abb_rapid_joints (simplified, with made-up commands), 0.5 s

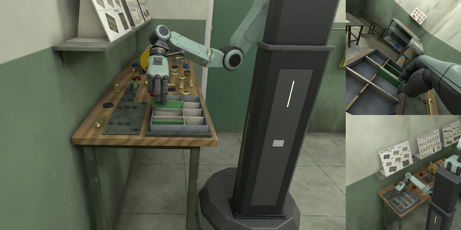R joints -107 27 86 41 -95 -62, -224 516 81, -11 3 -99, -99 2 11, 0, tips 20 48 148, 30 66 150, 8 65 149, -13 52 67. Torso joints 676. Base. Camera -1053 483 407, 90 -2 -43, -1 -100 2
MoveAbsJ [-106.5,27.4,86.4,40.6,-94.7,-62.4], v10, fine, tool0;
g_MoveTo 0.0;
Set_thumb [19.5,47.9,148.1];
Set_index [30.4,65.8,149.8];
Set_middle [7.7,65.3,149.3];
Set_ring [-13.3,51.8,67.1];
Set_torso [676.2];
Set_base [0.0,0.0,0.0];

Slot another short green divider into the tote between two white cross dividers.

MoveAbsJ [-108.5,28.1,85.5,38.6,-95.6,-60.8], v30, fine, tool0;
g_MoveTo 0.1;
Set_thumb [21.5,66.2,141.3];
Set_index [28.7,57.1,146.6];
Set_middle [7.3,56.1,145.6];
Set_ring [-13.3,51.9,67.0];
